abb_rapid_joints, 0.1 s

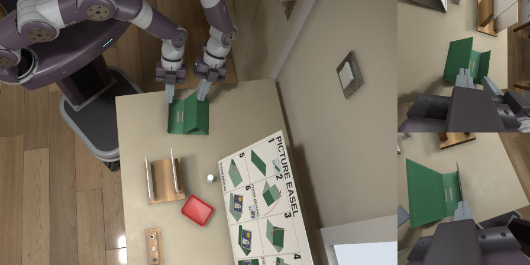R joints -59 60 1 84 141 -55 -50, 384 123 48, 34 -43 -83, -68 -72 9, 1. L joints 20 43 3 113 -114 -41 64, 462 196 93, 22 -56 -80, -64 -70 32, 0. Torso joints 667. Base. Camera 800 -161 1140, -22 24 -95, 67 74 3
T_ROB_R: MoveAbsJ [-58.8,59.6,1.1,84.5,140.6,-54.7,-50.4], vmax, fine, tool0;
T_ROB_R: g_MoveTo 0.6;
T_ROB_L: MoveAbsJ [20.4,43.1,2.6,113.4,-114.3,-41.5,64.1], vmax, fine, tool0;
T_ROB_L: g_MoveTo 0.4;
Set_torso [666.7];
Set_base [0.0,0.0,0.0];

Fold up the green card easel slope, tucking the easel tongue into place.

T_ROB_R: MoveAbsJ [-58.6,61.5,0.6,82.6,143.1,-57.4,-53.6], vmax, fine, tool0;
T_ROB_R: g_MoveTo 2.1;
T_ROB_L: MoveAbsJ [20.3,43.3,2.6,113.2,-114.1,-41.1,64.0], vmax, fine, tool0;
T_ROB_L: g_MoveTo 5.0;
